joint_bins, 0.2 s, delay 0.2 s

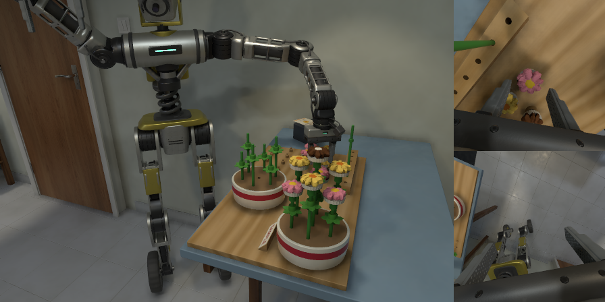R joints -25 141 52 80 -46 108 -148, 401 -268 552, 0 0 -100, 0 -100 0, 110. L joints 71 71 -94 80 -92 68 4, 425 473 89, 0 0 -100, -10 -99 0, 58. Torso joints 473. Base. Camera 1354 -16 572, -90 16 -40, 19 98 -4

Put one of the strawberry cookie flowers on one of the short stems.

128 128 128 128 128 128 128 255 126 123 121 121 130 119 127 134 128 128 128 128
